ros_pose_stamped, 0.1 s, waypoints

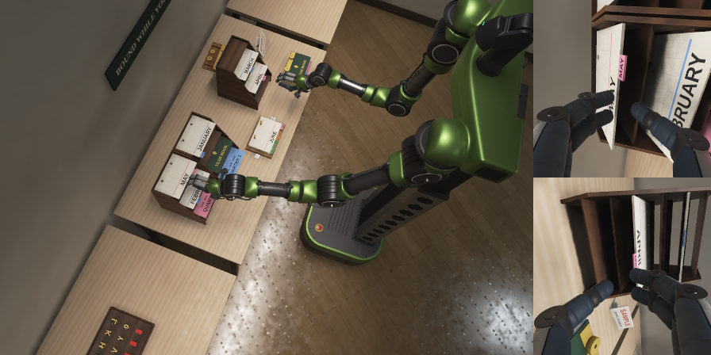R 608 -263 135, 90 -3 -43, 43 -1 90, 18, tips 0 -18 145, 12 17 146, -12 17 147. L 769 371 234, 91 -3 -42, -42 1 -91, 18, tips 0 18 146, 12 -17 147, -12 -16 146. Base. Camera 434 808 1723, 5 -35 -94, -94 -32 7
right_pose: {position: {x: 0.6078, y: -0.2635, z: 0.1354}, orientation: {x: 0.606, y: 0.588, z: 0.372, w: 0.386}}
right_gripper: {position: 0.0178}
right_thumb: {thumb_x: 0.0000, thumb_y: -0.0182, thumb_z: 0.1455}
right_index: {index_x: 0.0115, index_y: 0.0169, index_z: 0.1463}
right_middle: {middle_x: -0.0115, middle_y: 0.0166, middle_z: 0.1465}
left_pose: {position: {x: 0.7688, y: 0.3711, z: 0.2339}, orientation: {x: -0.587, y: 0.606, z: -0.387, w: 0.373}}
left_gripper: {position: 0.0180}
left_thumb: {thumb_x: 0.0000, thumb_y: 0.0184, thumb_z: 0.1458}
left_index: {index_x: 0.0115, index_y: -0.0170, index_z: 0.1465}
left_middle: {middle_x: -0.0115, middle_y: -0.0165, middle_z: 0.1461}
base: {forward: 0.0000, left: 0.0000, turn_left: 0.000}

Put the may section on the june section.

right_pose: {position: {x: 0.6075, y: -0.2643, z: 0.1357}, orientation: {x: 0.605, y: 0.587, z: 0.374, w: 0.387}}
right_gripper: {position: 0.0179}
right_thumb: {thumb_x: 0.0000, thumb_y: -0.0185, thumb_z: 0.1454}
right_index: {index_x: 0.0115, index_y: 0.0169, index_z: 0.1462}
right_middle: {middle_x: -0.0115, middle_y: 0.0174, middle_z: 0.1466}
left_pose: {position: {x: 0.7799, y: 0.3696, z: 0.2339}, orientation: {x: -0.587, y: 0.606, z: -0.387, w: 0.373}}
left_gripper: {position: 0.0171}
left_thumb: {thumb_x: 0.0000, thumb_y: 0.0169, thumb_z: 0.1458}
left_index: {index_x: 0.0115, index_y: -0.0154, index_z: 0.1466}
left_middle: {middle_x: -0.0115, middle_y: -0.0162, middle_z: 0.1462}
base: {forward: 0.0006, left: 0.0004, turn_left: 0.000}
